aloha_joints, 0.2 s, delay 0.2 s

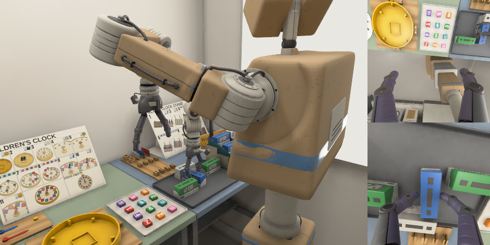R joints 77 2 -112 48 -65 5 52, 454 -152 52, 0 -1 -100, 3 100 -1, 43, tips 0 -30 146, 0 30 146. L joints 118 23 -100 105 -84 25 -98, 368 181 338, 0 0 -100, 0 -100 0, 126, tips 0 75 146, 0 -74 147. Torso joints 664. Base. Camera -223 757 636, 60 -75 -29, -79 -62 -3
[2.067, 0.393, -1.751, 1.834, -1.467, 0.441, -1.719, 1.00, 0.000, 0.075, 0.146, 0.000, -0.074, 0.147, 1.349, 0.026, -1.962, 0.837, -1.129, 0.083, 0.906, 0.34, 0.000, -0.030, 0.146, 0.000, 0.030, 0.146, 0.664, 0.000, 0.000, 0.000]

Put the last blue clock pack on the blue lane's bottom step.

[2.067, 0.393, -1.751, 1.834, -1.467, 0.441, -1.719, 1.00, 0.000, 0.075, 0.146, 0.000, -0.074, 0.147, 1.350, 0.027, -1.961, 0.839, -1.128, 0.081, 0.908, 0.17, 0.000, -0.025, 0.146, 0.000, 0.025, 0.146, 0.664, 0.000, 0.000, 0.000]
